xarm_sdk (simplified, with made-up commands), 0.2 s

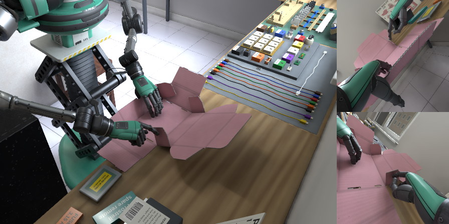R 487 -168 800, 26 26 -93, 66 66 36, 0, tips 32 78 95, 30 111 121, 5 41 64, -10 37 59, -22 38 54. L 364 14 763, 24 -2 -97, -91 33 -23, 93, tips 15 7 125, 21 -100 126, 4 -102 125, -12 -101 121, -28 -100 105. Base. Camera 942 -649 1535, -43 61 -67, 81 59 2
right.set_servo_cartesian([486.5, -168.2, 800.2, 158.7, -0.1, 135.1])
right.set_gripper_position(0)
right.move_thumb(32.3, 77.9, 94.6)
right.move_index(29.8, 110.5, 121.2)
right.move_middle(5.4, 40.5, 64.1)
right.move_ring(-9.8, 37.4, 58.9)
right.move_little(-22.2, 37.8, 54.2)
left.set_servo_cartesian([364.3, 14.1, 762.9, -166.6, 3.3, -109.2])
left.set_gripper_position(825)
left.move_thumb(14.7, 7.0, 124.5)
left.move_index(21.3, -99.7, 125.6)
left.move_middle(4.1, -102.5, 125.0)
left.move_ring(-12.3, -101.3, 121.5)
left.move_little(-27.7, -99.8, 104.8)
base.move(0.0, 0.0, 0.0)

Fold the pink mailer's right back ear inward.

right.set_servo_cartesian([486.9, -152.9, 797.0, 159.3, 0.2, 131.3])
right.move_thumb(32.2, 78.1, 94.5)
right.move_index(28.9, 110.8, 121.0)
right.move_middle(5.4, 40.5, 64.0)
right.move_ring(-9.8, 37.5, 58.8)
right.move_little(-22.1, 37.8, 54.1)
left.set_servo_cartesian([360.2, 16.8, 749.9, -169.8, 3.4, -109.3])
left.set_gripper_position(692)
left.move_thumb(14.6, 7.5, 124.2)
left.move_index(21.3, -98.8, 125.9)
left.move_middle(4.1, -84.7, 126.1)
left.move_ring(-12.4, -101.2, 121.5)
left.move_little(-27.8, -100.2, 104.0)
base.move(-0.1, -0.1, 0.0)
